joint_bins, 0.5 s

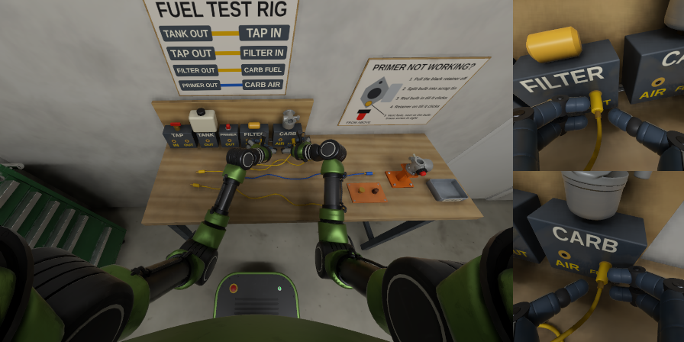R joints 5 12 102 48 -83 49, 687 -166 913, 82 13 -55, 28 -94 20, 21, tips 0 -20 129, 12 18 130, -12 19 130. L joints -21 13 99 28 -59 70, 684 -21 914, 86 -4 -50, -17 -96 -21, 21, tips 0 19 129, 12 -18 130, -12 -19 130. Torso joints 565. Base. Head 0 56. Camera 104 -1 1558, 56 0 -83, 0 -100 0

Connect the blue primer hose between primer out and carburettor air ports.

129 124 140 128 122 133 46 128 128 128 128 128 128 128 128 128 126 124 139 125 122 133 45 128 128 128 128 128 128 128 128 128 128 128 128 128 128 128
